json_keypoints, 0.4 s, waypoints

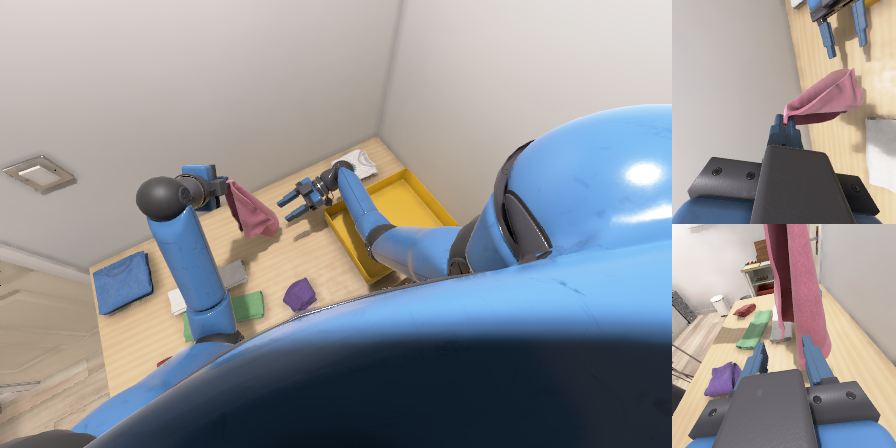R 528 -57 206, -7 96 -27, 100 8 0, 50. L 554 67 404, 62 -29 -73, -66 31 -68, 3. Base. Camera 87 -27 931, 40 -19 -89, -43 -90 0
{"right": {"points": [536.9, -172.2, 238.5, 492.8, -59.9, 205.5, 562.9, -54.4, 205.6]}, "left": {"points": [480.0, 101.7, 492.1, 546.5, 70.4, 396.5, 561.9, 63.0, 412.5]}, "base": [0.0, 0.0, 0.000]}

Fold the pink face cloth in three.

{"left": {"points": [479.9, 101.7, 492.1, 545.9, 70.6, 396.0, 562.3, 62.7, 413.1]}, "base": [0.0, -0.2, 0.000]}
